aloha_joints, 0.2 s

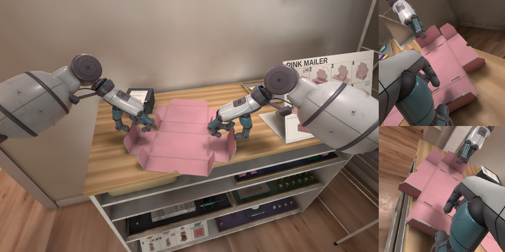R joints 84 47 -52 103 92 -74 -37, 695 -136 55, 0 3 -100, 14 99 3, 25, tips 24 27 131, 25 91 135, 9 54 92. L joints 89 47 -56 91 102 -80 -58, 728 197 56, 0 -2 -100, 7 100 -2, 25, tips 25 -27 131, 25 -92 135, 9 -54 93. Torso joints 413. Base. Head 0 41. Camera 227 0 514, 76 0 -65, 0 -100 0
[1.558, 0.828, -0.970, 1.596, 1.788, -1.403, -1.008, 0.21, 0.025, -0.027, 0.131, 0.025, -0.092, 0.135, 0.009, -0.054, 0.093, 1.471, 0.817, -0.910, 1.790, 1.612, -1.290, -0.648, 0.21, 0.024, 0.027, 0.131, 0.025, 0.091, 0.135, 0.009, 0.054, 0.092, 0.413, 0.000, 0.000, 0.000, 0.000, 0.714]

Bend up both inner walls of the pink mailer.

[1.548, 0.811, -0.970, 1.605, 1.826, -1.360, -1.000, 0.20, 0.024, -0.029, 0.131, 0.024, -0.092, 0.135, 0.009, -0.054, 0.093, 1.452, 0.787, -0.896, 1.789, 1.618, -1.241, -0.641, 0.20, 0.024, 0.029, 0.131, 0.025, 0.091, 0.136, 0.009, 0.054, 0.092, 0.412, 0.000, 0.000, 0.000, 0.001, 0.714]
